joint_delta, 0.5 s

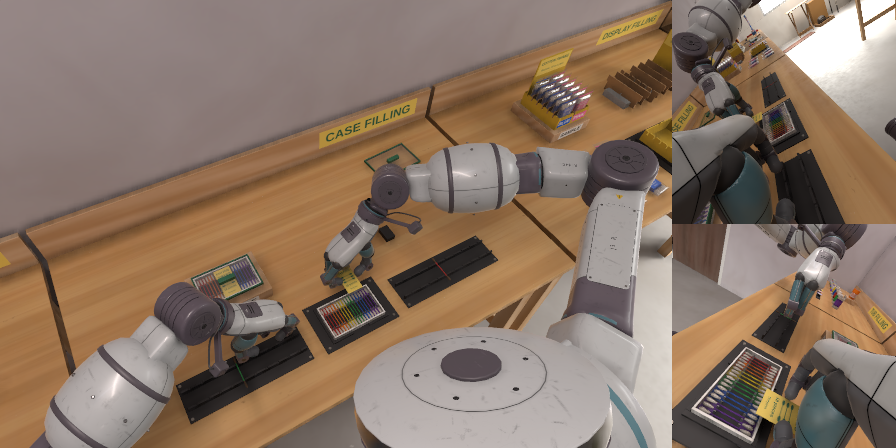R joints 141 60 -112 118 122 -51 -43, 590 -148 39, -9 2 -100, 3 100 1, 17, tips 24 31 133, 25 83 136, 9 54 88. L joints 103 58 -63 131 97 -68 -18, 528 93 65, -2 0 -100, -5 100 0, 22, tips 24 -28 134, 25 -88 135, 9 -54 93. Torso joints 281. Base. Camera 103 229 1025, 51 -35 -79, -53 -85 3

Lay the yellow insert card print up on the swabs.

R505512490597437543595498t500500499i500499499m500500500 L499500499500499500500501t500500500i500500500m500500500 B500500500
